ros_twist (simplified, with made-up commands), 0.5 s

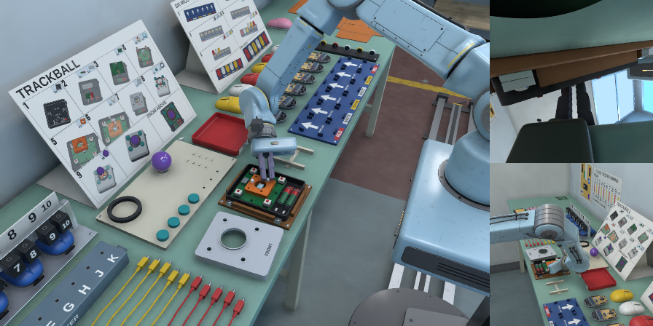R 488 97 43, -46 76 -46, -85 -52 0, 7. Camera 218 753 680, 34 -68 -65, -90 -44 0

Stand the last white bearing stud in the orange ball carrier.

twist: {linear: {x: 0.002, y: 0.001, z: 0.000}, angular: {x: 0.00, y: 0.00, z: 0.00}}
gripper: {position: 0.014}
